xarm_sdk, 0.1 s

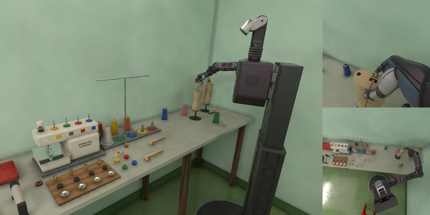R 425 -529 317, 22 45 -86, 90 -43 0, 33, tips 13 3 105, 13 61 105, 6 37 53, -8 36 47, -18 35 43. Base. Camera 107 1169 625, 34 -89 -30, -93 -37 5
arm.set_servo_cartesian([424.7, -529.5, 316.7, 179.8, -30.1, 64.6])
arm.set_gripper_position(350)
arm.move_thumb(12.9, 3.5, 104.8)
arm.move_index(12.6, 61.1, 105.1)
arm.move_middle(5.5, 37.3, 53.0)
arm.move_ring(-8.1, 36.1, 47.0)
arm.move_little(-18.4, 34.9, 43.2)
base.move(0.0, 0.0, 0.0)

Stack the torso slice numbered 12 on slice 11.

arm.set_servo_cartesian([424.8, -530.0, 301.2, 179.7, -30.1, 64.6])
arm.set_gripper_position(192)
arm.move_thumb(12.7, 14.4, 104.9)
arm.move_index(13.7, 51.4, 103.3)
arm.move_middle(5.5, 37.4, 53.0)
arm.move_ring(-8.2, 36.3, 46.9)
arm.move_little(-18.1, 35.0, 43.2)
base.move(0.0, 0.1, 0.0)
